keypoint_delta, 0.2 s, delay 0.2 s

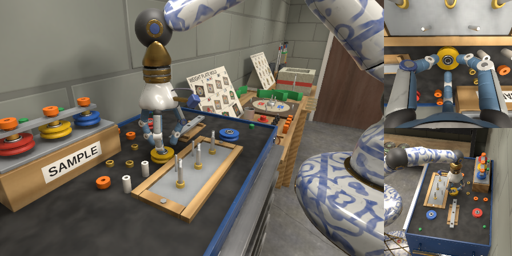R -70 252 476, 2 100 -2, -86 1 -50, 39, tips 0 -29 147, 24 14 147, -23 14 147. Base. Camera 295, 0 41 91, 100 -1 0

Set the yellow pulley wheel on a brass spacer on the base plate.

R500520499523499513479500488t500489500i511507500m489507500 B500500500
